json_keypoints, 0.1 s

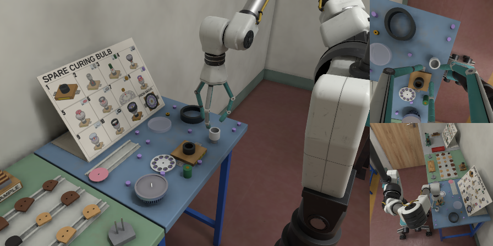R 395 -135 101, -1 0 -100, -97 26 1, 54, tips 0 -33 200, 29 17 199, -29 17 199. Base. Camera 29 578 644, 45 -68 -57, -83 -55 0
{"arm": {"points": [396.0, -135.7, 220.7, 430.5, -144.6, 100.2, 359.0, -125.7, 101.1], "thumb": [0.0, -33.4, 199.5], "index": [28.9, 16.7, 199.4], "middle": [-28.9, 16.7, 199.4]}, "base": [0.0, 0.0, 0.000]}

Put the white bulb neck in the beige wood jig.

{"arm": {"points": [396.3, -142.3, 214.9, 431.8, -150.6, 94.6, 359.2, -134.8, 95.1], "thumb": [0.0, -33.6, 199.6], "index": [29.1, 16.9, 199.4], "middle": [-29.1, 17.0, 199.4]}, "base": [0.0, 0.7, 0.000]}
